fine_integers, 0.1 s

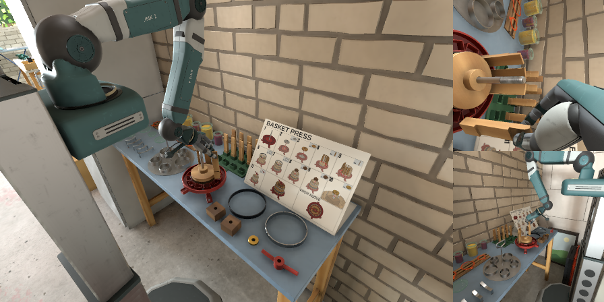R 408 -22 1021, 37 -48 -79, 78 63 -2, 0, tips 15 35 124, 16 56 125, 7 44 72. Base. Camera -139 -568 1535, 63 55 -55, 62 -78 -7
40754,-2183,102124,10851,22906,-3963,0,1513,3522,12435,1608,5578,12525,664,4405,7220,0,0,0

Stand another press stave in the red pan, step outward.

36509,-1622,101448,8508,21536,-3986,35,1523,3661,12354,1603,5441,12480,660,4392,7251,1,0,0
